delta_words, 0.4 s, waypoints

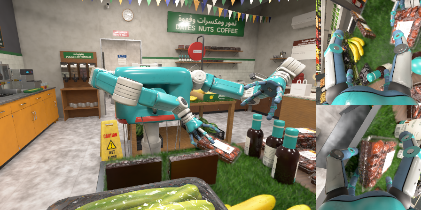R 225 332 689, 58 76 -30, 9 -42 -90, 105, tips 0 -39 123, 82 0 116, 0 79 118, -31 0 122. L 371 118 574, -73 58 -35, -23 27 94, 126, tips 0 73 123, 73 0 123, 0 -73 123, -73 0 123. Camera 369, 0 22 98, 100 0 0

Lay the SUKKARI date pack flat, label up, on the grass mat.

R left 14 down 1 away 16 tipaway 4 ccw 1 tipleft 8 open 3t500501499i504500499m500504498r497500502 L right 0
